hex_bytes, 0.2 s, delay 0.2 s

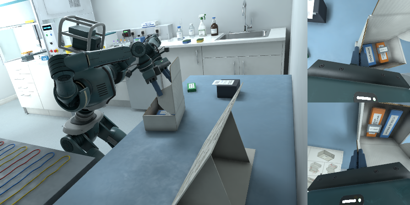R -27 351 972, 31 95 0, -3 1 100, 2. L 40 373 1219, 49 78 -39, -62 0 -79, 3. Base. Camera 546, -6 37 93, 99 15 0

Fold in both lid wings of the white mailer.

85786580E88C77C98BF5A7AB87580290C8B26C7F54800800800
